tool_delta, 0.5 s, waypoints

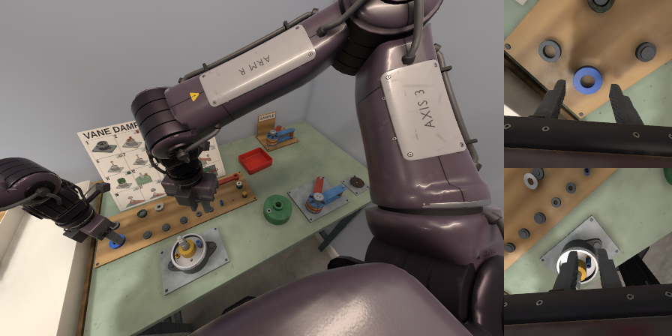R -137 400 235, 0 100 -1, 99 0 -14, 25. L -438 526 204, 1 100 0, 95 0 -32, 57. Base. Camera 570, 0 72 69, 100 0 0

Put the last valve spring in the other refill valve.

R543502531500500404500 L500500500500500501500 B499500500
